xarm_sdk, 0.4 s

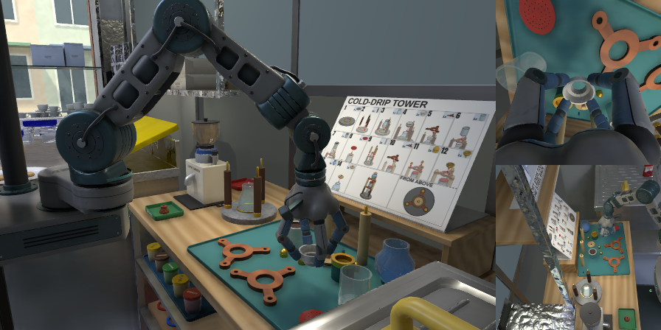R 480 -354 848, 14 5 -99, 39 92 10, 50, tips 0 -34 156, 35 0 157, 0 35 157, -33 0 156. Base. Camera 19 -871 1192, 49 84 -23, 86 -50 0
arm.set_servo_cartesian([480.3, -353.8, 847.8, 174.2, 6.0, 156.6])
arm.set_gripper_position(267)
arm.move_thumb(0.0, -34.5, 156.4)
arm.move_index(35.3, 0.0, 156.9)
arm.move_middle(0.0, 34.9, 156.7)
arm.move_ring(-33.3, 0.0, 156.0)
base.move(0.0, 0.0, 0.0)

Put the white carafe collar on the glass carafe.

arm.set_servo_cartesian([500.1, -273.0, 905.4, 174.0, 5.8, 156.6])
arm.set_gripper_position(190)
arm.move_thumb(0.0, -22.1, 151.7)
arm.move_index(14.9, 0.0, 148.8)
arm.move_middle(0.0, 14.7, 148.8)
arm.move_ring(-16.7, 0.0, 150.2)
